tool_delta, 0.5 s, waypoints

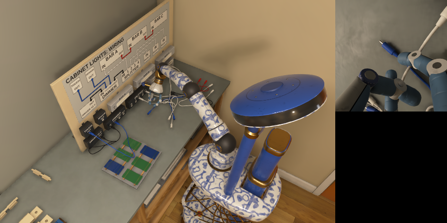R -112 1304 1196, -31 81 -49, 44 58 69, 29, tips 0 28 103, 16 10 146, -17 10 147. Base. Camera 1360, 0 76 65, 100 0 0

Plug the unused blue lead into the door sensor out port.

R499503536500499498499t500500500i500501500m500500500 B500500500
